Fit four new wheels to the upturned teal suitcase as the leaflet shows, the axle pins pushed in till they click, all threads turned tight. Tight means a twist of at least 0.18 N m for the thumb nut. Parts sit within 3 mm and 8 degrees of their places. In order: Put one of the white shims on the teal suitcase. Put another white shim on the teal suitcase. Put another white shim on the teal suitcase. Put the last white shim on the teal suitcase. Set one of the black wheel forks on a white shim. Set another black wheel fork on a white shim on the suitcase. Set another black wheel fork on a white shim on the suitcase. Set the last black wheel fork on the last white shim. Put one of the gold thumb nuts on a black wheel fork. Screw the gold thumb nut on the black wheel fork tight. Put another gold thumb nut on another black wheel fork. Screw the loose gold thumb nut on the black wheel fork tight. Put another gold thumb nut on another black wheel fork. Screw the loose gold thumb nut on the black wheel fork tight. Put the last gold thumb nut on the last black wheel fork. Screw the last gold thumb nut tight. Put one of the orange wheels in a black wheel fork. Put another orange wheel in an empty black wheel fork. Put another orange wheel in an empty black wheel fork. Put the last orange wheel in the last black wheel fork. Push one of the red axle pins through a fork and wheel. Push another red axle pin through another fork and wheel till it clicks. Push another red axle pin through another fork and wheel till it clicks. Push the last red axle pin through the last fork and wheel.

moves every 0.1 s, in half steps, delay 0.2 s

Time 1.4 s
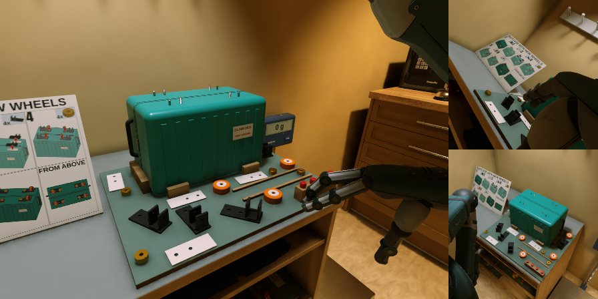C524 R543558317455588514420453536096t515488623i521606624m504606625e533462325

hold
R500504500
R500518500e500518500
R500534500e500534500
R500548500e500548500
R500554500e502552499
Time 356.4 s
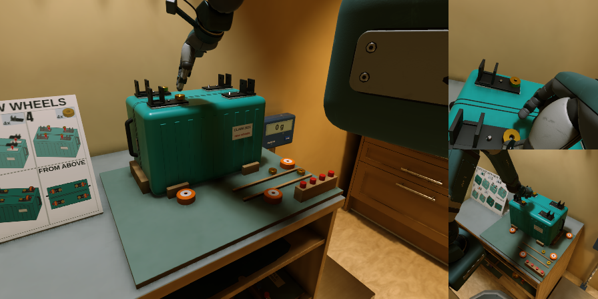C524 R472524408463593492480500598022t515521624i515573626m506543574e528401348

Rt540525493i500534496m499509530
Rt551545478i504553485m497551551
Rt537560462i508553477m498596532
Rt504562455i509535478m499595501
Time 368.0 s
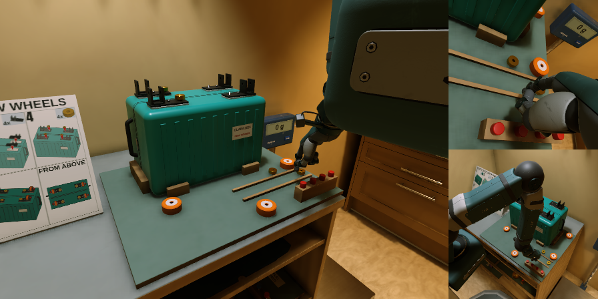C524 R558578393500597476500524597000t533578594i529610621m506541564e562432382

R529496528
R511500509502502499500
R503500501
hold
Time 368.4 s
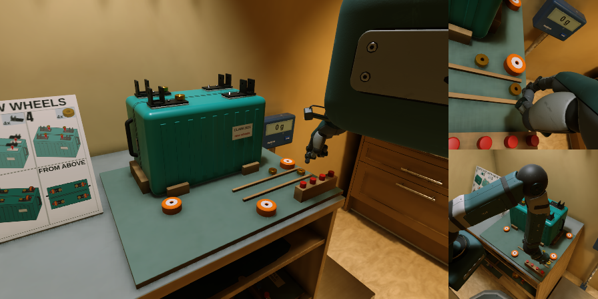C524 R565577400499597477505523597000t533578594i529610621m506541564e567431382

hold
hold
R485516501500496500500
R473530501500492500500
R471536501500492500500
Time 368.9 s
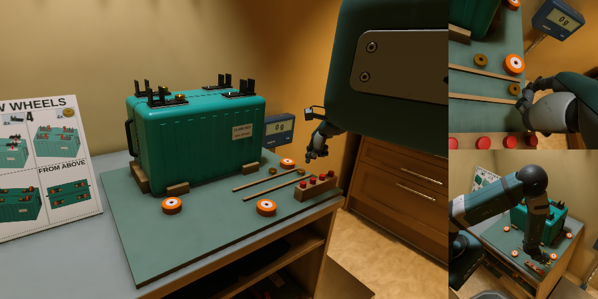C524 R565577400499597478505522597000t533578594i529610621m506541564e567433382

R479534501500494500500
R489528499
R496522499
R498518501
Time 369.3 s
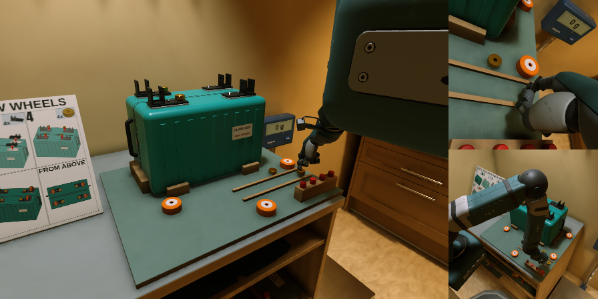C524 R560585400500597477500523597000t533578594i529610621m506541564e563440385

R501516502
R510508516500504500500
R520502527500506500500
R515500520
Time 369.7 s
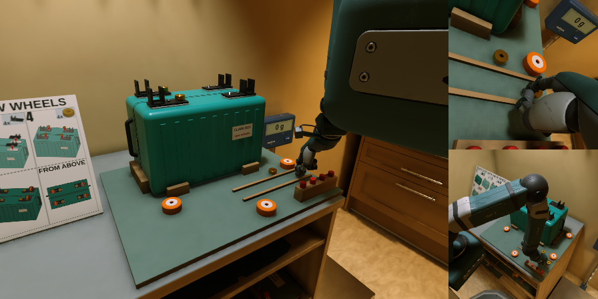C524 R560588401500597477500523597000t533578594i529610621m506541564e564443386

R507500508
hold
hold
hold
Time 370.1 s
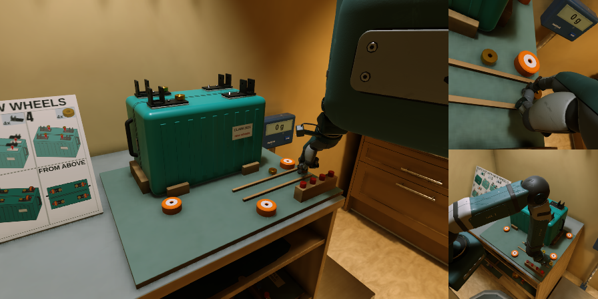C524 R562588404499597477503523597000t533578594i529610621m506541564e565443386

R484478495503496501500
R465456491506492500500
R450458489509486501500
R442472490511484501500
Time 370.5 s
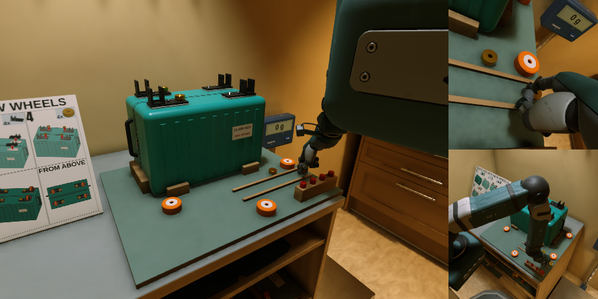C524 R560585404500598479501521598000t533578594i529610621m506541564e562439384

R442482492511484501500
R451484493509486501500
R469490496506492500500
hold
